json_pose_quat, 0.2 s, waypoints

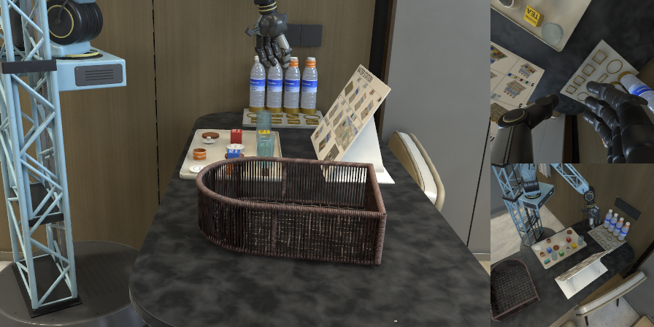R 725 -123 256, 30 2 -95, 2 100 3, 46, tips 0 -35 176, 30 34 178, 0 34 178, -30 33 178. Base. Camera -354 -1631 523, 50 80 -33, 85 -53 2
{"arm": {"position": [0.725, -0.123, 0.256], "rotation": [0.151, 0.013, 0.988, 0.012], "gripper": 0.046, "thumb": [0.000, -0.035, 0.176], "index": [0.030, 0.034, 0.178], "middle": [0.000, 0.034, 0.178], "ring": [-0.030, 0.033, 0.178]}, "base": [0.000, 0.000, 0.000]}

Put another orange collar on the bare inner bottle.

{"arm": {"position": [0.680, -0.161, 0.250], "rotation": [0.147, 0.172, 0.974, -0.014], "index": [0.030, 0.033, 0.178]}}
